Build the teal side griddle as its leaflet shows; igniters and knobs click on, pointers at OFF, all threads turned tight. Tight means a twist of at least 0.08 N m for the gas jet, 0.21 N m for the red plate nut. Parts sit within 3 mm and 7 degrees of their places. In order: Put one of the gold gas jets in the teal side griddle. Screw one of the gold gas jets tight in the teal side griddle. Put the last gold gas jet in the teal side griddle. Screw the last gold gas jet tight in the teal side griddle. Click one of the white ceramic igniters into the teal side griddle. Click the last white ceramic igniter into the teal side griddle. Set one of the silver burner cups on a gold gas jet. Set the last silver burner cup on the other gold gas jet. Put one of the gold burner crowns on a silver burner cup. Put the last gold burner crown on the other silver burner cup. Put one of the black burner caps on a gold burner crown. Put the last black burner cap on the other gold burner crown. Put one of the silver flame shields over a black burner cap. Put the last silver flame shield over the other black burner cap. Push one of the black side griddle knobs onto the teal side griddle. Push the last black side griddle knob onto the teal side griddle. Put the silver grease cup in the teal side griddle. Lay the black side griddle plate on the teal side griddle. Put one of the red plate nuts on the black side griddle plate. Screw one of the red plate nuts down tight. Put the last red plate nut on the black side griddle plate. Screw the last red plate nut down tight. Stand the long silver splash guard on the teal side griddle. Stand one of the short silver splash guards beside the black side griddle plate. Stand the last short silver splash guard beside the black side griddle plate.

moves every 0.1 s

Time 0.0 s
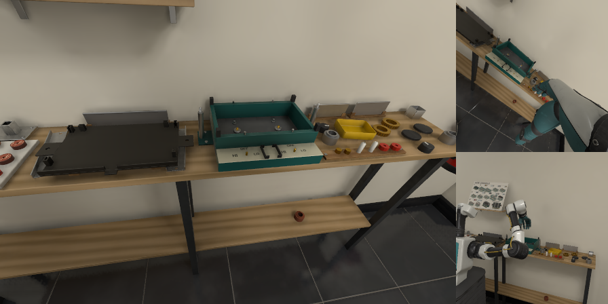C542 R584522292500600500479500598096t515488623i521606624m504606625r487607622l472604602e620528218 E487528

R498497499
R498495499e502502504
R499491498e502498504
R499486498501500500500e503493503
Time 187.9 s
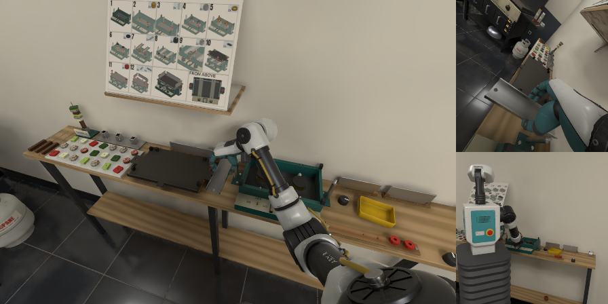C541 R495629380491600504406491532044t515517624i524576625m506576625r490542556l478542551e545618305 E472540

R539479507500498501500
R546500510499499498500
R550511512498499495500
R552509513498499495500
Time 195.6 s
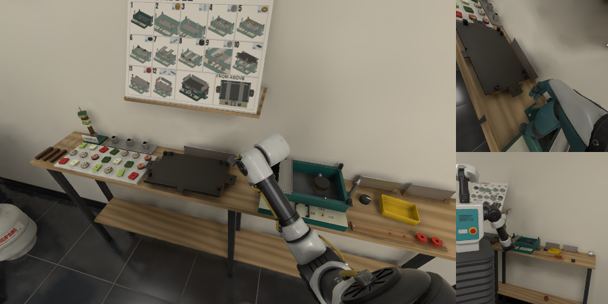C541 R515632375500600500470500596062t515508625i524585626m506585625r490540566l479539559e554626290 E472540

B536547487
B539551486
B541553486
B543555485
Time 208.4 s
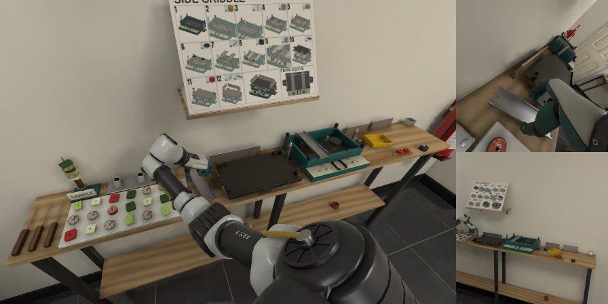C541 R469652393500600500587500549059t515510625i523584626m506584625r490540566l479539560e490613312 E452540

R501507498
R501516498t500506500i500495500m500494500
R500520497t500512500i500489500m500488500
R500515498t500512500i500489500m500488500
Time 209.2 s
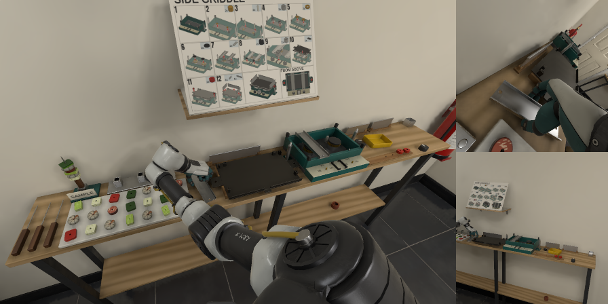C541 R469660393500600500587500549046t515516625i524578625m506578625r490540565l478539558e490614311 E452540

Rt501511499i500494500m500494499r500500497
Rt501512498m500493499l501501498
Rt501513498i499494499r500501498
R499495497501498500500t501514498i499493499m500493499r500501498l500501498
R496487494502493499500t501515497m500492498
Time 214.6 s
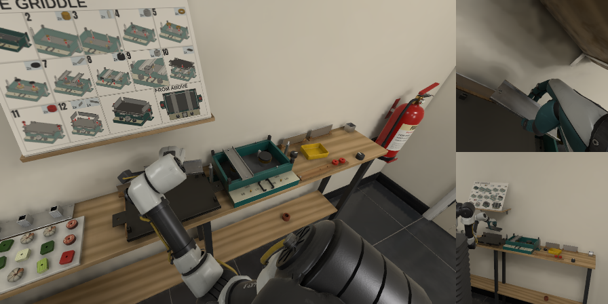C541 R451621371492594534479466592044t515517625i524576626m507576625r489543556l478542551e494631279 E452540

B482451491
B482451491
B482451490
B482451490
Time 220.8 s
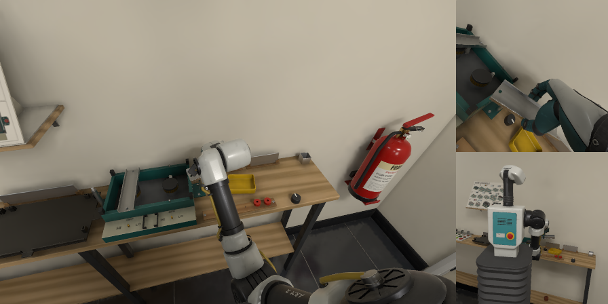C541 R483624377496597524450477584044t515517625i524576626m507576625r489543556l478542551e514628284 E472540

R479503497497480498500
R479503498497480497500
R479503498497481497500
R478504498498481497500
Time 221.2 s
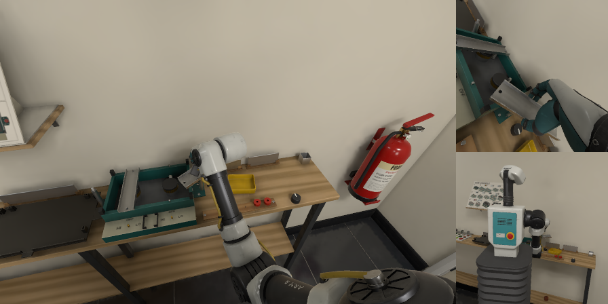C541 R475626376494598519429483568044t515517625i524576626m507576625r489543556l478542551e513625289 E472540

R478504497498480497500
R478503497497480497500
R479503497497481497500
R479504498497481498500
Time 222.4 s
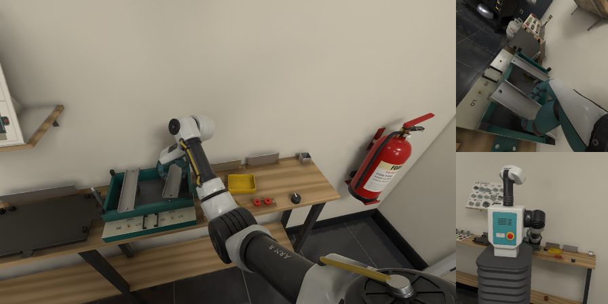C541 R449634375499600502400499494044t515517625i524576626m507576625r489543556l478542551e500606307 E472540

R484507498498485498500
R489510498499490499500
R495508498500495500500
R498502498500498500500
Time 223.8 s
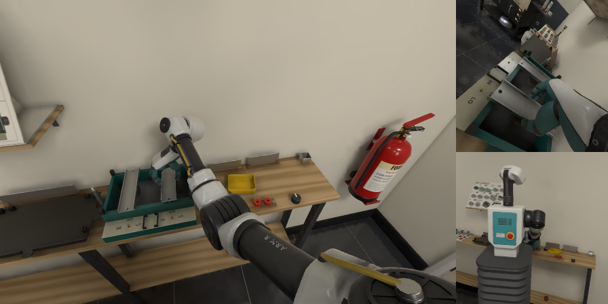C541 R444638374499600501402500478044t515517625i524576626m507576625r489543556l478542551e497601309 E472540

R499503499
R500504498
R500504498
R500504498
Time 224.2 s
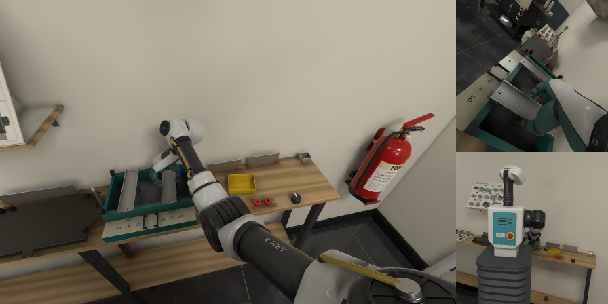C541 R444640374499600503403500477044t515517625i524576626m507576625r489543556l478542551e497601309 E472540

R500504499
R499504499
hold
R500498499
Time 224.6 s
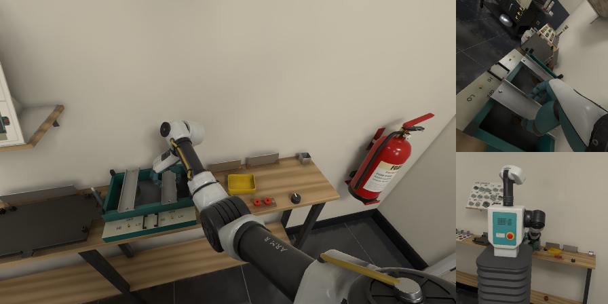C541 R444642375499600503403500478044t515517625i524576626m507576625r489543556l478542551e497601309 E472540

R500498498
hold
hold
hold
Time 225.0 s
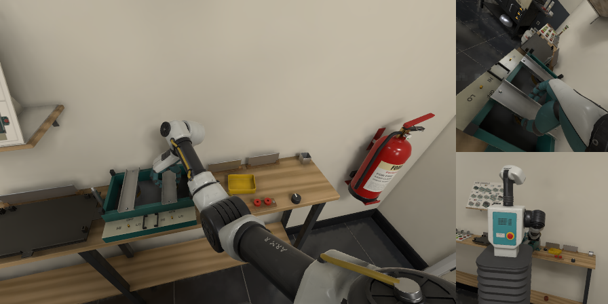C541 R444642374499600503403500478044t515517625i524576626m507576625r489543556l478542551e497602309 E472540

hold
Rt501523495i499490498m499490497
Rt500508499i500497499m500496499
Rt500499500i500501500m500501500
Rt500497500i500503500m500503500
Rt500495500i500505500m500505500
Rt500491500i500508500m500509500r500500502l501498502
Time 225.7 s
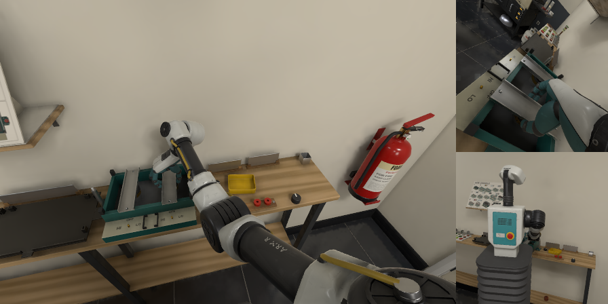C541 R444642374499600503403500477051t515513625i524580625m506580625r489543556l478542551e497602309 E472540

Rt500494500i500505500m500505500r500498506l501498503
Rt500498500r500499504l501498506
hold
Rr501498503l500500503
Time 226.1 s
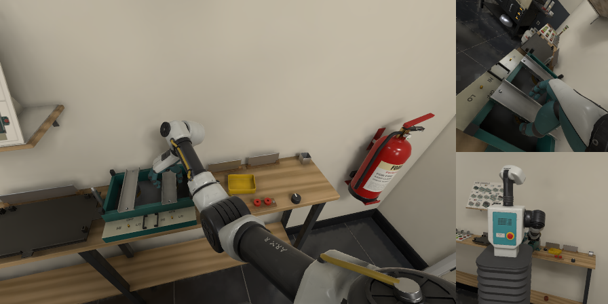C541 R444642374499600503403500477062t515508625i524585625m506585625r490541561l479539557e497602309 E472540

Rr501498504l500500502
Rr500499503
Rl501500502
Rr500501501
R502492499t500504500i500495500m500495500r500501501
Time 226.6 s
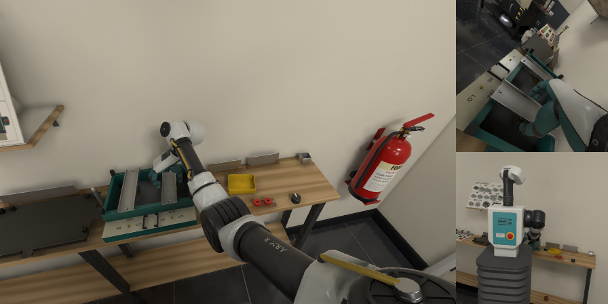C541 R444642374499600503403500477062t515509625i524585625m506585625r490540565l479539560e497602309 E472540

R507479499
R520476498500499500500t500504500i500495500m500495500
R538486497500498500500t500501500i500499500m500499500
R552499497499497500500t500508499i500496499m500496499r500500499l500500499
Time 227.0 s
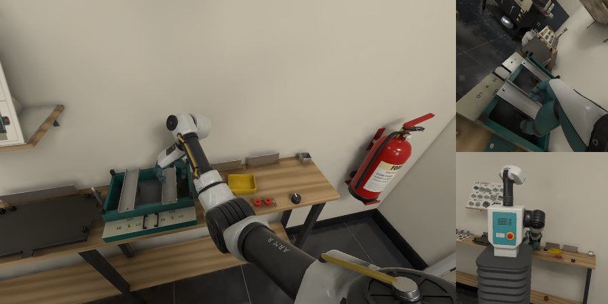C541 R452635374499600503403500476052t515513625i524580625m506580625r490540566l479539560e502604309 E472540

R558505497499497500500t500502500i500499500m500499500r500500501
R557506497499496500500t500510499i500495500m500495499r500500499l500500499
R557507496499496500500t500498500i500501500m500501500r500500501l500500501
R556507497500496499500l500500501
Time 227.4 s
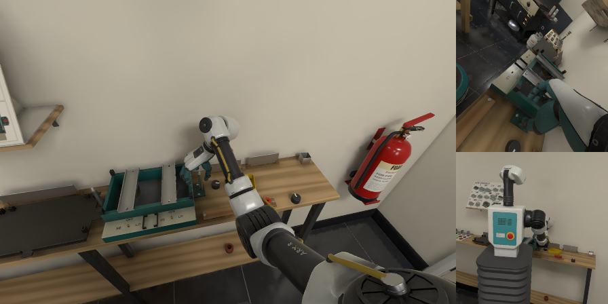C541 R474638373499600502404499471042t515520624i524576625m506576625r490540566l479539559e519612310 E472540

R556507497500497499500
R555506497499497500500
R556506497499497500500
R558506497499496500500
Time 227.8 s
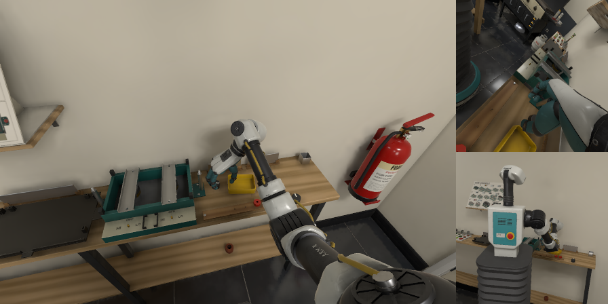C541 R497641372499600502406500467049t515515624i524579625m506579625r490540566l479539560e539614309 E472540

R557507497499496500500
R556507497500497499500
R556507496500497499500
R556506496500497500500
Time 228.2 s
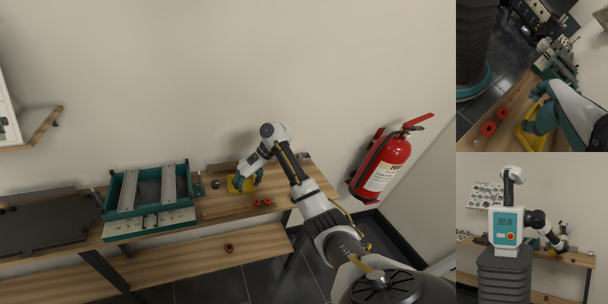C541 R520645371500600501407500463049t515515624i524579625m506579625r490540566l479539560e559611307 E472540

R557506497499496500500
R557506497499496500500
R556506497500497500500
R556506497500497499500
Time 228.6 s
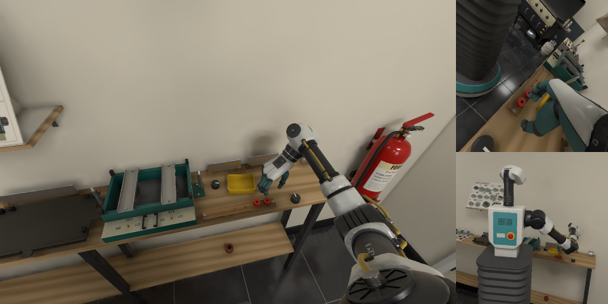C541 R542648370499600501409499458049t515515624i524579625m506579625r490540566l479539560e575604305 E472540

R556506497500497499500
R548508496499497499500
R533511497500498500500
R518510498
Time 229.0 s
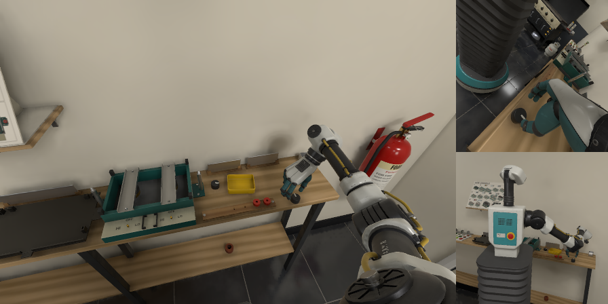C541 R562652369499600500411499455049t515515624i524579625m506579625r490540566l479539560e580599305 E472540

R507506499500499499500
hold
R499499498
R500498498
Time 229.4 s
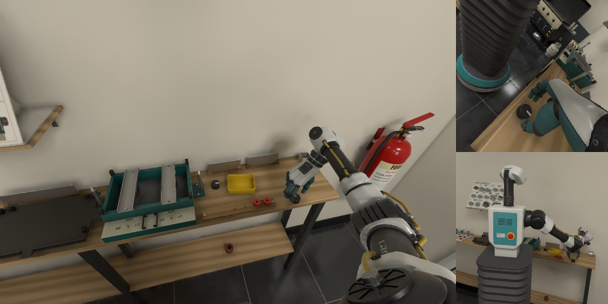C541 R564654369500600500411500454049t515515624i524579625m506579625r490540566l479539560e580599305 E472540

hold
hold
hold
R500505499
R500511500t500506500i500494500m500495500
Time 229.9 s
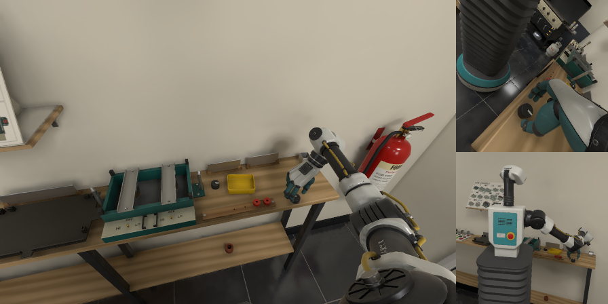C541 R564655369500600500411500454048t515515624i524578625m506579625r490540566l479539560e580599305 E472540

R500513500t500512500i500488500m500489500
R499511499t500512500i500489500m500489500
R499506498t500510500i500490500m500489500
Rt501512497i499496499m500495498r500500499l500500499
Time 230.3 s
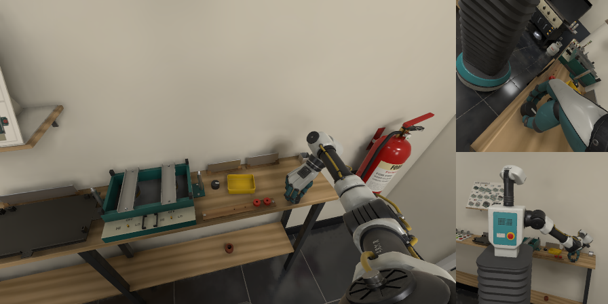C541 R564659370500600500411500454029t515523625i524567626m506568626r490540566l479539560e577601306 E472540

Rt503532488i498487496m499488494r500500497l500500497
Rt506547475i497479491m499480489l501500497
Rt506546475i497477491m499478490r500500497
Rt506547475i496474490m499475489r500500497l501501497
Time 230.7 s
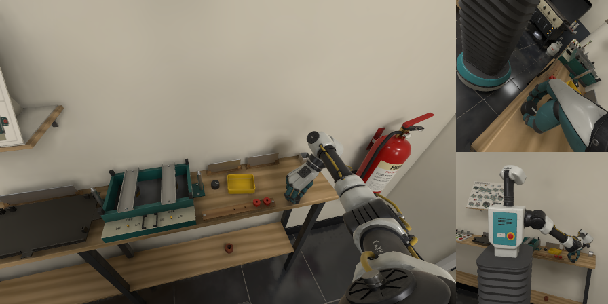C541 R564659370500600500411500454026t515527624i525567625m506569624r490540563l479539557e577601306 E472540

Rr500500497
Rr500500497l500500498
Rr500500497l500500498
R492497500500501500500
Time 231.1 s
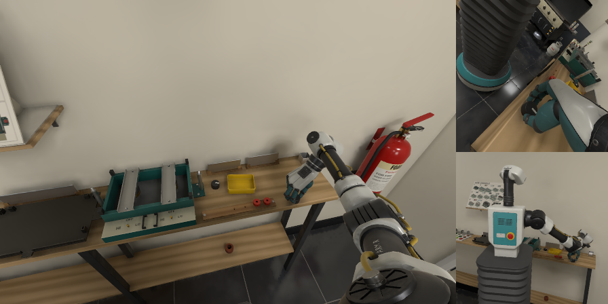C541 R564659370500600500411500454025t515527624i523567625m504568625r490540559l479540553e577601307 E472540

R479490500500502500500t506547474r500501498l500501498
R465482500500503500500
R455475500500504500500
R449471500500504500500t506546475r499501498l500501499
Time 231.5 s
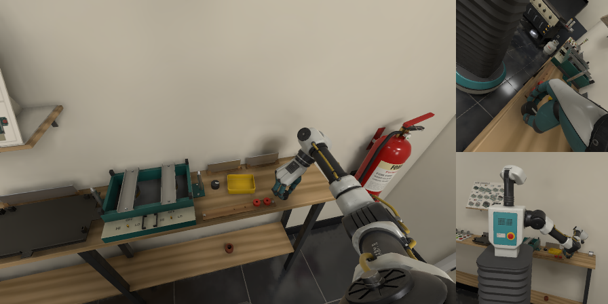C541 R550652370500600500409500458025t515527624i523567625m504568625r491541558l479541552e576602305 E472540

R448471500500504500500
R448471501500504500500
R448471501500504501500t505546475r500502499
R452473500500504501500
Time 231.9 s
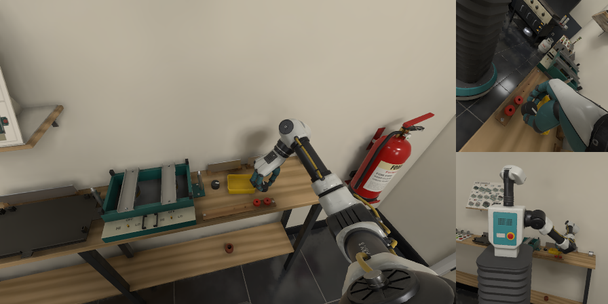C541 R529641371500600500407500463025t515527624i523567625m504568625r490543556l478542551e569606307 E472540

R462478500500503500500
R474485500500502500500
hold
R497497499
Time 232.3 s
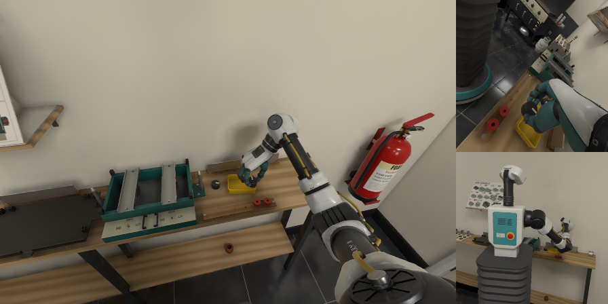C541 R521637371500600499406500465025t515527624i523567625m504568625r490543556l478542551e562608309 E472540

hold
hold
B500500501
B500500510
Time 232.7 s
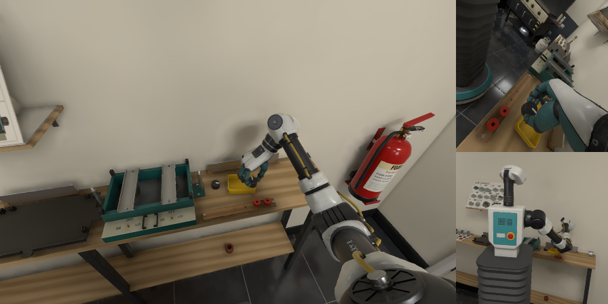C541 R521637371500600499406500465025t515527624i523567625m504568625r490543556l478542551e562608309 E472540

B499500527
B499500545
B499500556
B499500559
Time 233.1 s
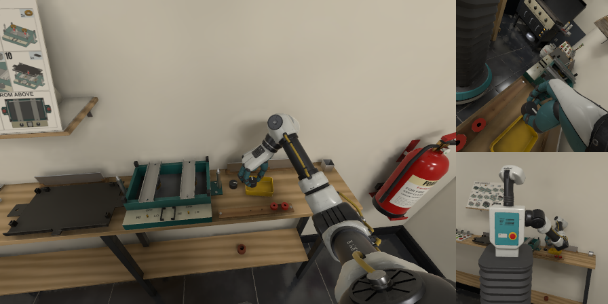C541 R521637371500600499406500465025t515527624i523567625m504568625r490543556l478542551e563608308 E472540

B498500556
B499500547
B499500529
B500500511
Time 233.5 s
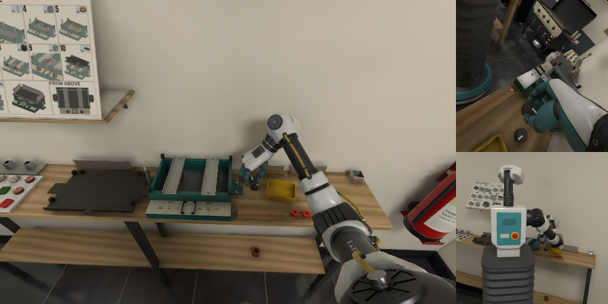C541 R521637371500600499406500465025t515527624i523567625m504568625r490543556l478542551e562608309 E472540

hold
hold
hold
hold
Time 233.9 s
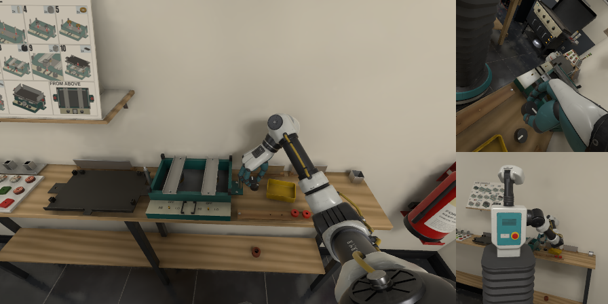C541 R521637371500600499406500465025t515527624i523567625m504568625r490543556l478542551e562608309 E472540

R492488495500501500500
R483478491
R469474485500503500500t504546475m501475488
R458477479500504500500
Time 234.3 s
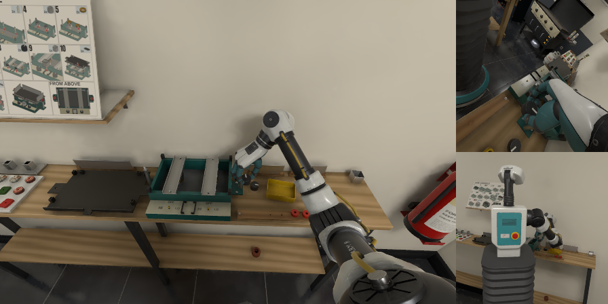C541 R512629368500600499405500468025t513527624i523567625m504569625r490543556l478542551e559609309 E472540

R451484476500504500500
R448492475500504500500
R449504476500504500500
R452515477500504500500
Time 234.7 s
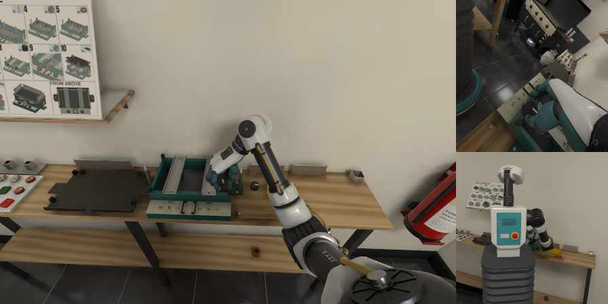C541 R492629359500600500404500473025t511527624i523566625m504569625r490543556l478542551e544617306 E472540

R460528480500504500500
R470537484500503500500
R483537490t509546475m501473487
R492530495
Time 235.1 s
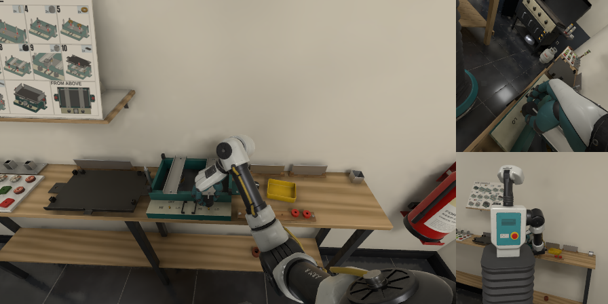C541 R482643354500600499403500477025t511527624i523566625m503569625r490543556l478542551e531625296 E472540

R498518498
R499507499
hold
hold
hold
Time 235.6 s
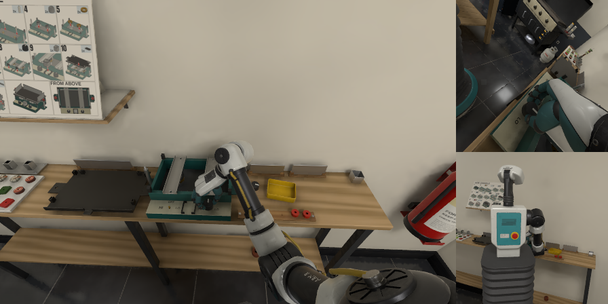C541 R482646354500600499403500476025t512527624i523566625m503569625r490543556l478542551e530626294 E472540

R500499498500502501500
R500500496500505501500
R501501496500506501500t510546476i497475490
R500502497
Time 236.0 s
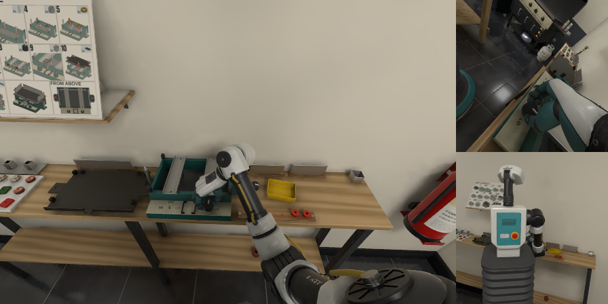C541 R482647353498600499402498482025t514527624i522567625m502568625r490543556l478542551e531627292 E472540

R500504498
R499506498
R499507499t504547475
R499498499
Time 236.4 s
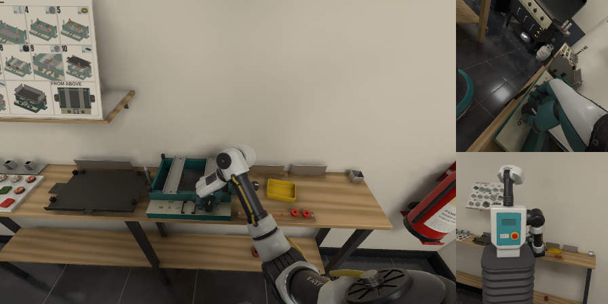C541 R482648353498600500402498482025t517527624i521567625m502566624r490543556l478542551e531627292 E472540

hold
R499499500t502547474m503476488
hold
hold
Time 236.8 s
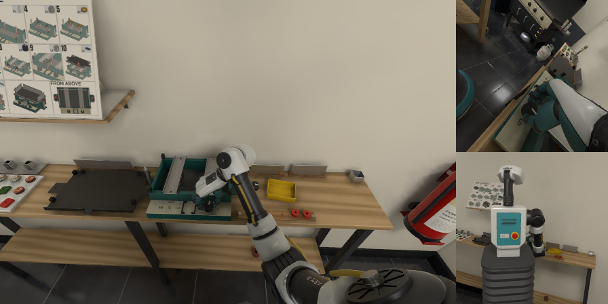C541 R482647353498600499402498482025t516527624i521567625m502567624r490543556l478542551e532627291 E472540

hold
R500498499499497501500t502547475
R500497500499494501500
R500497500499493501500
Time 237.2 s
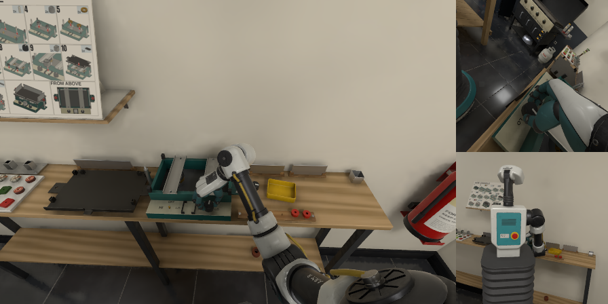C541 R482647353497600498403497477025t515527624i521567625m502567625r490543556l478542551e532627293 E472540

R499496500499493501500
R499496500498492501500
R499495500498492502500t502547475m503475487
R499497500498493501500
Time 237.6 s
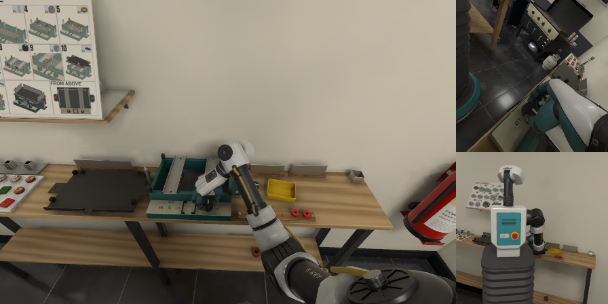C541 R482646353496600495406494467026t510527624i521566625m507569625r490543556l478542551e531625296 E472540

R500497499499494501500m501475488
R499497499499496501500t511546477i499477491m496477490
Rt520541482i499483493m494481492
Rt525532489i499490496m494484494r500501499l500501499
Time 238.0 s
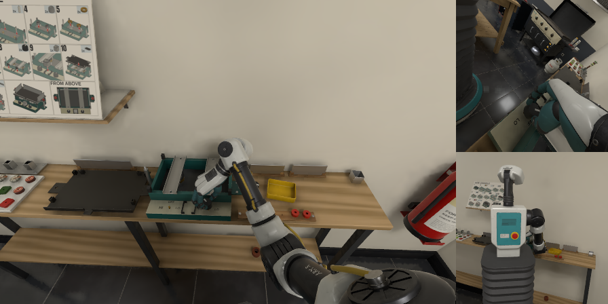C541 R482646353495600494407493463020t498530621i523560624m510570625r490543556l478542551e531624298 E472540

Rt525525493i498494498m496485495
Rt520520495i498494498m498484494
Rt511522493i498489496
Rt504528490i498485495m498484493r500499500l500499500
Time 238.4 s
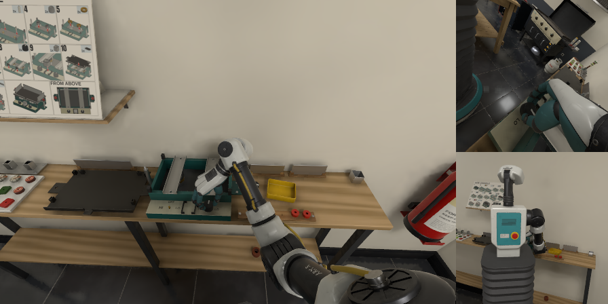C541 R482646353495600494407493463026t519526624i522566625m508568625r490544555l478543550e531624298 E472540

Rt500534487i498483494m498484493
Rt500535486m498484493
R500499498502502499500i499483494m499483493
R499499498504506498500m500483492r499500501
